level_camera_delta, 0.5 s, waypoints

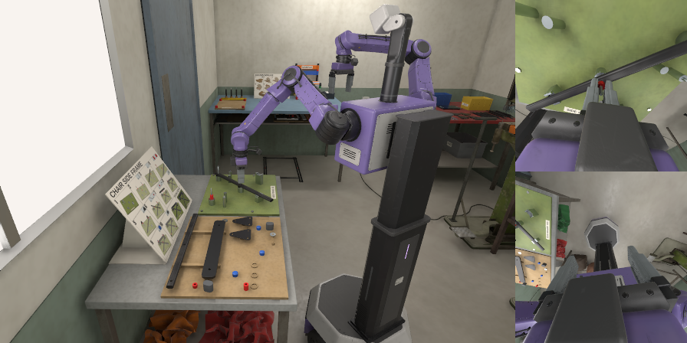R 388 238 1455, 0 100 0, 88 0 47, 94. L -74 626 1282, 0 100 0, -17 0 99, 13. Base. Camera 702, 0 41 91, 100 -1 0

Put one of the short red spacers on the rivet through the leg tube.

R500500500 L500510500500500500487 B500500500
